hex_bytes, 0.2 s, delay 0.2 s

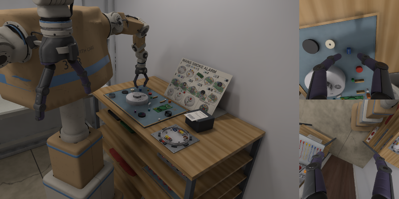R -181 243 463, 0 100 0, 44 0 90, 126, tips 0 -74 146, 0 74 147. L -35 655 1518, 0 100 0, 86 0 51, 40, tips 0 29 146, 0 -28 147. Base. Camera 707, 2 45 89, 100 -5 0

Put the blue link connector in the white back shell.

8008008008008008000008008008008008008008037F9878804801818C2C8007E0800800820800800800800
